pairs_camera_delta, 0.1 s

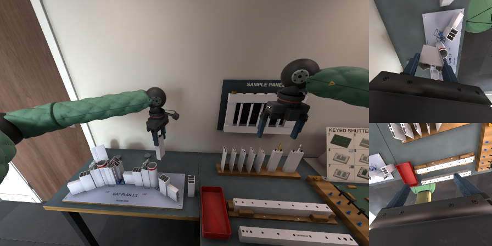R 338 42 493, 0 89 46, 100 3 -6, 110. L -119 82 651, 0 89 46, -39 43 -81, 53. Base. Camera 637, 0 -89 -46

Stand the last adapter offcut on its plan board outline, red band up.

R: position x=+0 y=-1 z=+0 | L: position x=-7 y=+12 z=-35 rotation rx=-0.3 ry=+11.1 rz=+5.8 grip=-10 | base forward=+0 left=+0 turn_left=+0.0
